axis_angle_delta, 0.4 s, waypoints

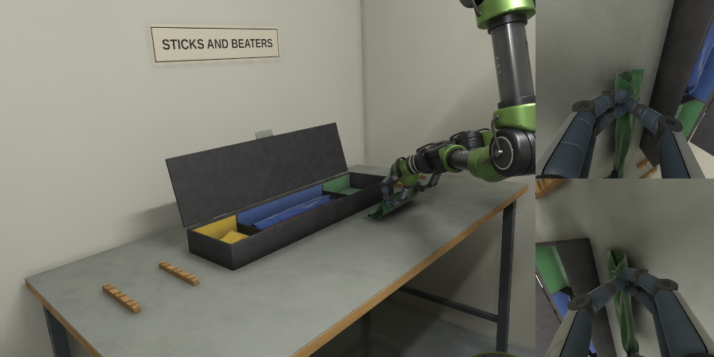R 423 -105 870, 50 0 -87, -87 0 -50, 0, tips 0 -6 145, 12 4 146, -12 4 147. L 423 91 870, 50 0 -87, 87 2 50, 0, tips 0 6 144, 12 -3 146, -12 -3 146. Base. Camera -291 1261 1295, 72 -65 -24, -68 -72 -8

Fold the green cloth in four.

right position: -2.2 0.0 -1.5; rotation: -0.07 1.00 0.03 0.9; thumb: 0.0 2.9 -1.9; index: 0.0 -2.1 -1.2; middle: 0.0 -2.4 -1.4
left position: -2.1 0.0 -1.6; rotation: -0.09 0.99 -0.07 0.6; thumb: 0.0 -2.7 -1.7; index: 0.0 2.2 -1.3; middle: 0.0 2.1 -1.2
base: 0.0 0.0 0.0
